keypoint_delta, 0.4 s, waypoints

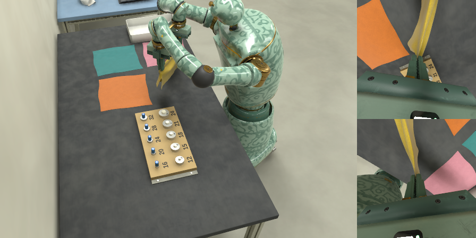R 2 894 1364, -1 100 -1, -91 -1 42, 2. L -79 895 1196, 1 100 0, 91 -1 -41, 3. Base. Camera 1078, 0 72 69, 100 0 0

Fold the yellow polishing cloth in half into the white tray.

R506493480502501495499501508 L472494501498501493496500507 B500500500
